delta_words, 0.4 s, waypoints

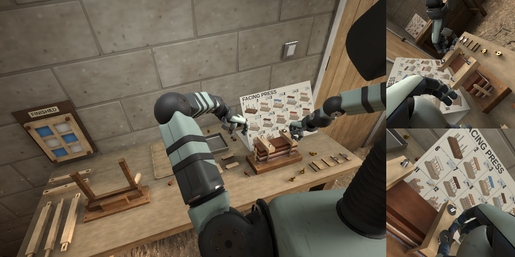R 391 621 670, 0 100 1, -10 -1 99, 10, tips 15 23 90, 15 55 91, 5 37 54, -9 35 48. L 134 560 659, 0 100 0, -94 0 -33, 41, tips 13 -12 105, 20 -66 105, 5 -66 105, -8 -34 55. Base. Camera 779, -7 61 79, 99 12 0

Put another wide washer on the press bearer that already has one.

R left 1 down 10 tipaway 0 close 10t500502499i501497499m500500500r500500501 L right 0 open 1t500500500i500500500m500500500r500500500 B500500500
